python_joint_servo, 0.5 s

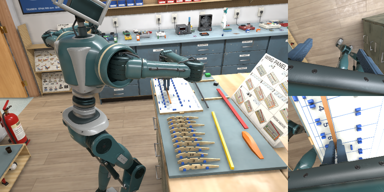R joints 78 38 -88 106 -100 87 18, 432 -136 64, 0 0 -100, 76 -65 0, 7. L joints 91 93 -79 115 -86 100 -134, 333 445 193, 0 1 -100, 40 -92 -1, 110. Torso joints 427. Base. Camera -388 -870 637, 57 66 -49, 73 -68 -6
right.servo_j([1.366, 0.670, -1.542, 1.847, -1.748, 1.519, 0.311])
right.gripper.move(0.007)
left.servo_j([1.583, 1.625, -1.384, 2.016, -1.493, 1.753, -2.336])
left.gripper.move(0.110)
torso.move(0.427)
base.move(0.000, 0.000, 0.000)

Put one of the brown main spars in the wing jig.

right.servo_j([1.338, 0.664, -1.558, 1.830, -1.779, 1.490, 0.305])
right.gripper.move(0.000)
